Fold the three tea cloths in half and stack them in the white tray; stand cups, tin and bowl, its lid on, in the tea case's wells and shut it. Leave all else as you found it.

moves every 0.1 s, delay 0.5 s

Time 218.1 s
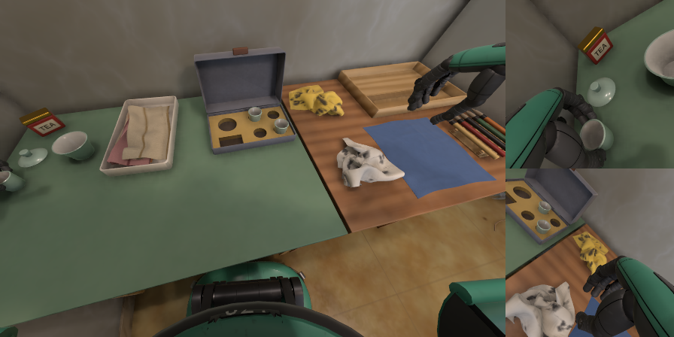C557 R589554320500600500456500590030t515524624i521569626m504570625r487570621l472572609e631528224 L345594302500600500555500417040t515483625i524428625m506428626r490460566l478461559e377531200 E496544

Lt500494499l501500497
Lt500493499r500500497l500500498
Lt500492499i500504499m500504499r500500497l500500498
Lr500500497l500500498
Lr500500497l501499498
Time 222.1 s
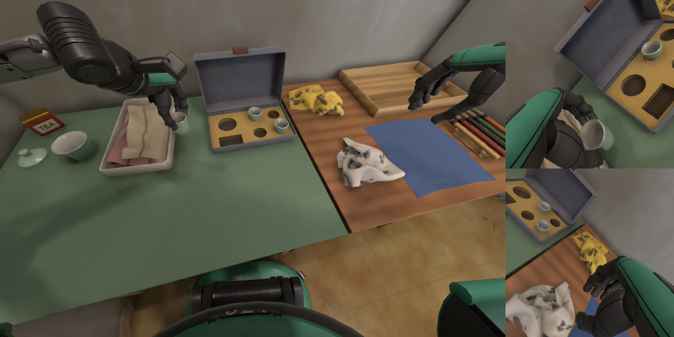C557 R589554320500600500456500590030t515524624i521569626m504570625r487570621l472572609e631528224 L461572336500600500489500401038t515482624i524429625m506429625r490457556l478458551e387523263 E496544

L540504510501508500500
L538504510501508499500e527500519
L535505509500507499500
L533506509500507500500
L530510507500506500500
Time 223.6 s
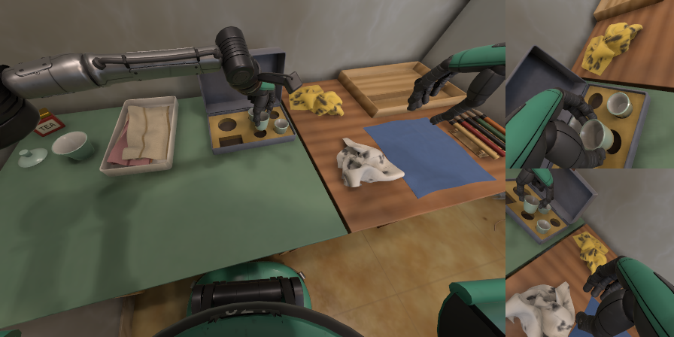C557 R589554320500600500456500590030t515524624i521569626m504570625r487570621l472572609e631528224 L511582349500600500456500410038t515482624i524429625m506429625r490457556l478458551e422528290 E496544

L500507500
L500511499e500502500
L500512499
L500512499
L500512500
L500510500
L500508500
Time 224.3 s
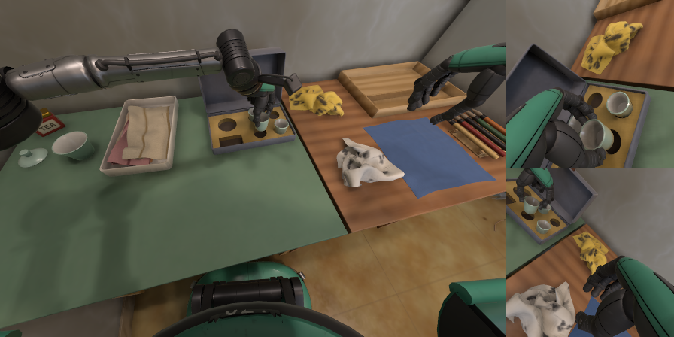C557 R589554320500600500456500590030t515524624i521569626m504570625r487570621l472572609e631528224 L511584349500600500456500410038t515482624i524429625m506429625r490457556l478458551e422529290 E496544

L500506500
L500505500
L500504500
L499503499
hold
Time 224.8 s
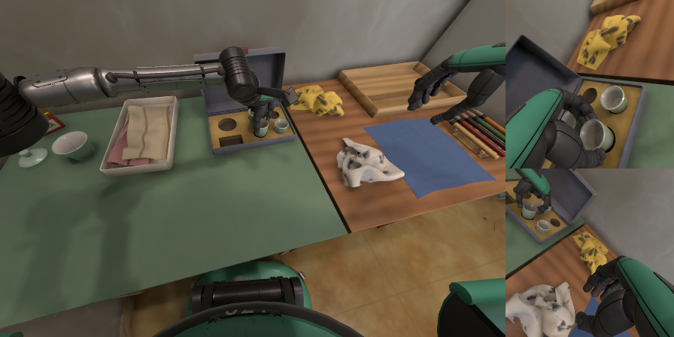C557 R589554320500600500456500590030t515524624i521569626m504570625r487570621l472572609e631528224 L511590349500600500456500410038t515482624i524429625m506429625r490457556l478458551e423531290 E496544

hold
L500499500
hold
hold
hold
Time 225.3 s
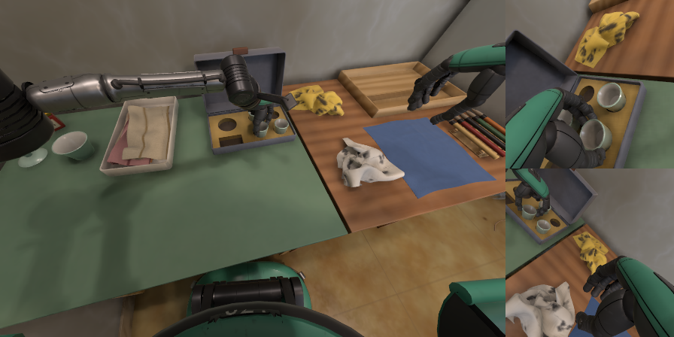C557 R589554320500600500456500590030t515524624i521569626m504570625r487570621l472572609e631528224 L511592349500600500456500410038t515482624i524429625m506429625r490457556l478458551e422532290 E496544

Lt500491499i500503500m500504499
Lt500497500i500501500m500502500
Lt500501500i500499500m500499500
Lt500501500i500499500m500499500
Lt500502500i500498500m500498500
L500500500t500502500i500497500m500498500
Lt500505500i500493500m500493500r500501501l500501501
Lt500506500i500491500m500491500r500501502
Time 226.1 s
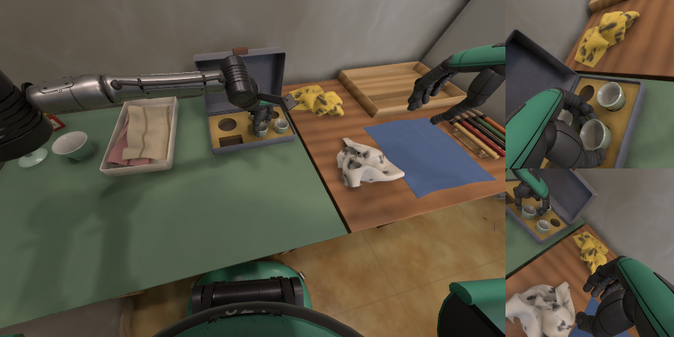C557 R589554320500600500456500590030t515524624i521569626m504570625r487570621l472572609e631528224 L511592349500600500456500410039t515483624i524429625m506428625r490457556l478458551e423532290 E496544

Lt500504500r500502506l500501504
Lr500501504l500501504
Lr500502507l501501506
hold
Lr500501504l501501504
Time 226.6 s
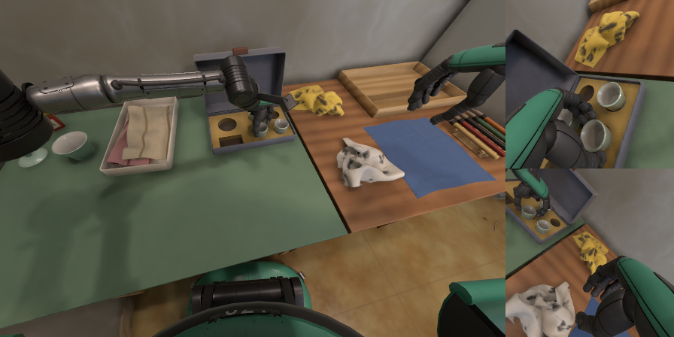C557 R589554320500600500456500590030t515524624i521569626m504570625r487570621l472572609e631528224 L511592349500600500456500410051t515488624i524422625m506421625r490457557l478459551e423532290 E496544

Lr500500502l500500502
hold
hold
L500489500
L500479499
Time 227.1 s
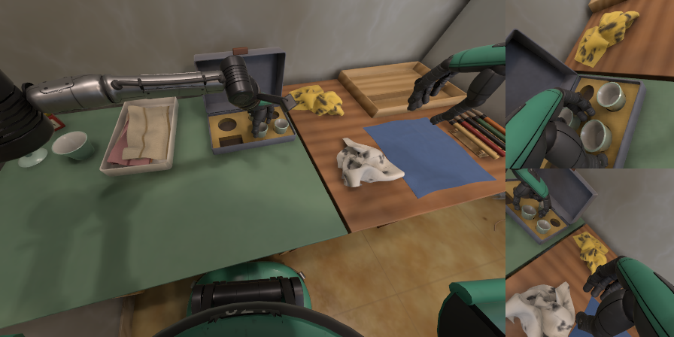C557 R589554320500600500456500590030t515524624i521569626m504570625r487570621l472572609e631528224 L511592349500600500456500410057t514490624i524418625m506417625r490460565l479461559e423532290 E496544

L498474499500499500500e498485500
L494476498500497500500
L485477497500495500500
L475478495500493500500
L467482493500492500500
L463486493500492500500
L461490494500491500500e473493484
